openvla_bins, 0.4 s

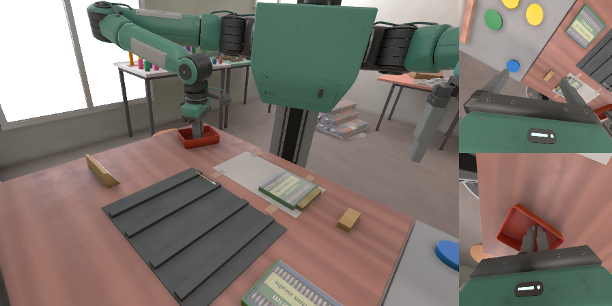R -96 -48 754, -3 83 56, -29 53 -80, 9. L 301 11 301, -6 87 49, -94 -22 28, 110. Camera 351, 6 -87 -49

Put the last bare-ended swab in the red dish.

129 122 124 128 128 128 22 128 128 128 128 128 128 255
